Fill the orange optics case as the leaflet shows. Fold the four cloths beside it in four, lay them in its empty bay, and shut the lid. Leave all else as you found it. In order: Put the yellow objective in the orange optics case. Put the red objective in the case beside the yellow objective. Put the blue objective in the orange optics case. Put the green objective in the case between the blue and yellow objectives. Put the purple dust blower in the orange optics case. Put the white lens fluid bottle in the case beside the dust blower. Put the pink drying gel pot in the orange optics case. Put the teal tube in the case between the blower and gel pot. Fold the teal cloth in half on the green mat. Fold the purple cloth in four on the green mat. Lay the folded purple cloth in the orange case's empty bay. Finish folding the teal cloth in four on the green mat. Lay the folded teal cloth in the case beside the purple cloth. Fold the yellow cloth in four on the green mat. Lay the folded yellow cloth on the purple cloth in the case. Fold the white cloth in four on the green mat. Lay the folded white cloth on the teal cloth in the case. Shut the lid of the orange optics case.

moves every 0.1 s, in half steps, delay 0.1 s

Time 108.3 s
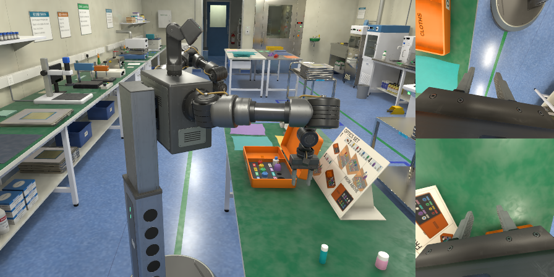C521 R604667544500600500400500500052e593573489 L519649686500600500400500501044e476556721

R540506405
R540504405e469498437
R539504407
R541504407
R541504407
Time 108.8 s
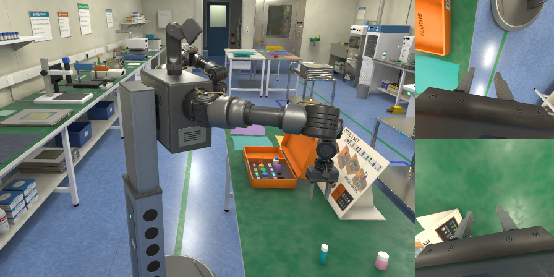C521 R614668519500600501400500500052e585573472 L519649686500600500400500501044e476556721

R541504407
R543504408
R544506409
R550506411e497498497
R553508414
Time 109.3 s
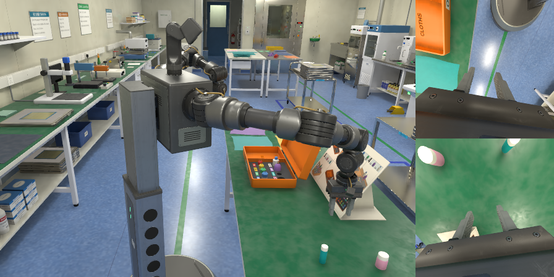C521 R626670494500600501400500500052e579576463 L519649686500600500400500501044e476556721

R559506418
R560508420
R561512422
R559514427
R551526439e542562582
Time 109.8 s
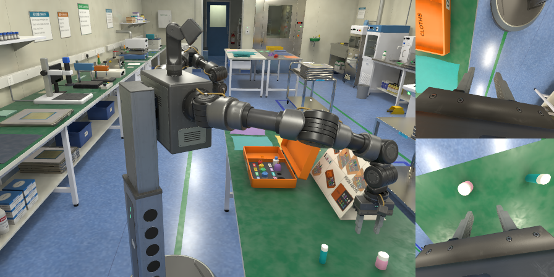C521 R641672471499600501400499500052e584578470 L519649686501600500400500501044e476556721

R541540455e538586593
R524552476e522584571
R512554492e505568540
R502554499e496554520
R500548500e495544513
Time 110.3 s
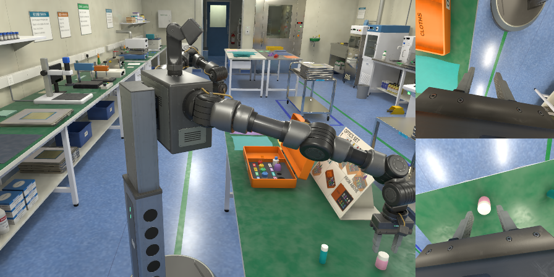C521 R650682461500600500400500500052e591597488 L519650686500600500400500501044e476556721

R500536500e495532509
R501524502
R501512502
R500504500
hold
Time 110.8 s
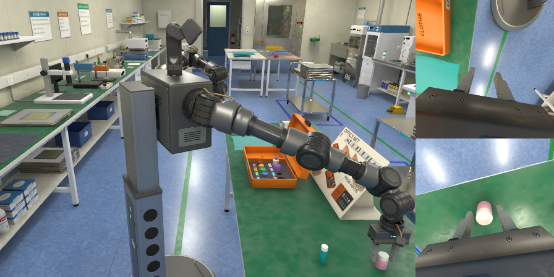C521 R650691461500600500400500500052e590604490 L519650686500600500400500501044e476556721

hold
R503500501500500500497
hold
hold
R500498500499500498497
